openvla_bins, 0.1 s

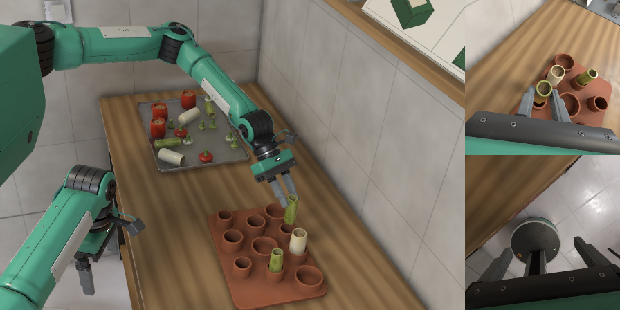R -267 227 1076, -5 82 57, -19 55 -81, 110. L 146 114 1361, 42 91 -1, -75 34 -56, 27. Base. Camera 1854, 5 -82 -57

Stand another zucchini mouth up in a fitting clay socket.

128 128 128 128 128 128 255 127 133 131 128 128 128 53 128 128 128
